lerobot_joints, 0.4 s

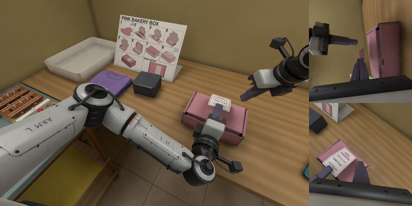R joints 76 45 -69 91 70 -78 24, 608 -223 996, 40 14 -91, 33 -94 0, 0. L joints 71 -1 -114 95 -17 -87 21, 539 -125 986, 96 -27 -10, -10 2 -100, 0. Torso joints 405. Base. Head 13 46. Camera 148 18 1375, 67 16 -72, 23 -97 0
{"right_j1.pos": 75.5, "right_j2.pos": 44.9, "right_j3.pos": -68.9, "right_j4.pos": 90.9, "right_j5.pos": 70.1, "right_j6.pos": -77.8, "right_j7.pos": 23.7, "right_grip.pos": 0, "left_j1.pos": 71.5, "left_j2.pos": -0.8, "left_j3.pos": -113.9, "left_j4.pos": 95.3, "left_j5.pos": -17.3, "left_j6.pos": -86.5, "left_j7.pos": 20.5, "left_grip.pos": 0, "t1.pos": 405.1, "forward.pos": 0.0, "left.pos": 0.0, "turn_left.pos": 0.0, "pan.pos": 13.5, "tilt.pos": 46.3}

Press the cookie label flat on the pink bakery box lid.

{"right_j1.pos": 75.9, "right_j2.pos": 35.7, "right_j3.pos": -70.3, "right_j4.pos": 87.2, "right_j5.pos": 66.1, "right_j6.pos": -78.6, "right_j7.pos": 29.0, "right_grip.pos": 0, "left_j1.pos": 68.5, "left_j2.pos": -1.3, "left_j3.pos": -115.0, "left_j4.pos": 91.9, "left_j5.pos": -18.6, "left_j6.pos": -84.6, "left_j7.pos": 22.0, "left_grip.pos": 0, "t1.pos": 405.1, "forward.pos": 0.0, "left.pos": 0.0, "turn_left.pos": 0.0, "pan.pos": 13.6, "tilt.pos": 46.3}
